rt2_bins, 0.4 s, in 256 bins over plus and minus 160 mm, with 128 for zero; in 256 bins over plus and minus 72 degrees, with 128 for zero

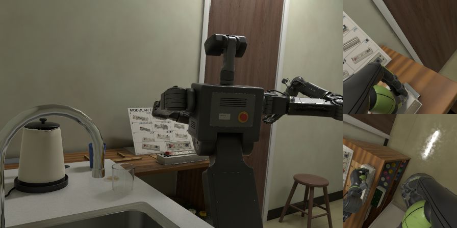R 236 -318 332, 8 94 -33, 34 -34 -88, 96, tips 15 -12 123, 21 106 124, 4 106 125, -13 107 122, -28 104 102. L 477 -104 55, 11 -9 -99, -99 3 -11, 0, tips 13 -42 123, 21 -48 123, 5 -59 125, -10 -43 56, -22 -42 51. Base. Camera -1369 577 534, 96 -23 -14, -23 -97 6

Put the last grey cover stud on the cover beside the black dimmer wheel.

0 128 128 128 128 128 128 0 128 128 128 128 128 128 128 128 128 128 128 128 128 128 128 128 128 126 128 128 128 255 130 126 127 128 129 128 128 125 131 128 128 128 128 128 128 128 128 128
